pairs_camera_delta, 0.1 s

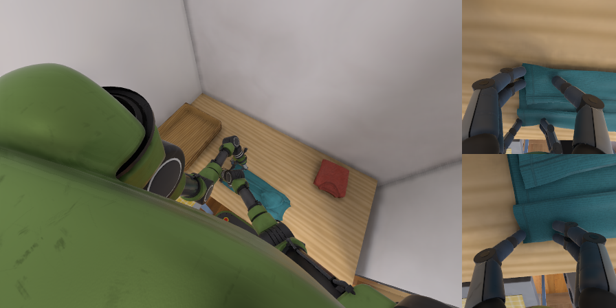R -31 173 1000, 2 43 90, 81 53 -27, 42, tips 0 -30 145, 12 29 146, -12 29 147. L 52 83 1046, -2 48 88, 81 53 -27, 41, tips 0 29 145, 12 -29 147, -12 -29 147. Base. Camera 991, 0 -45 -89

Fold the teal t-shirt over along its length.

R: position x=+0 y=+2 z=+3 grip=+1 thumb thumb_x=+0 thumb_y=+0 thumb_z=+0 index index_x=+0 index_y=+0 index_z=+1 middle middle_x=+0 middle_y=+0 middle_z=+0 | L: position x=+0 y=+2 z=+4 grip=+1 thumb thumb_x=+0 thumb_y=+0 thumb_z=+0 index index_x=+0 index_y=+0 index_z=+0 middle middle_x=+0 middle_y=+0 middle_z=+0 | base forward=+0 left=+0 turn_left=+0.0
